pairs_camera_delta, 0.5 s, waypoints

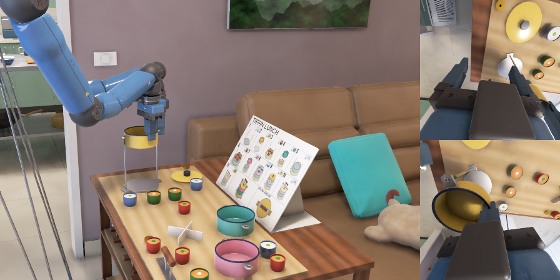R -211 -12 1707, -4 95 31, 68 25 -69, 4. L -210 -47 1896, -3 95 31, 40 29 -87, 94. Base. Camera 1539, 3 -95 -31

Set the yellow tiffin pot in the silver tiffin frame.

R: position x=-3 y=+95 z=+31 rotation rx=+0.2 ry=+0.0 rz=+0.1 grip=-4 | L: position x=+0 y=+0 z=+0 | base forward=+0 left=+0 turn_left=+0.0
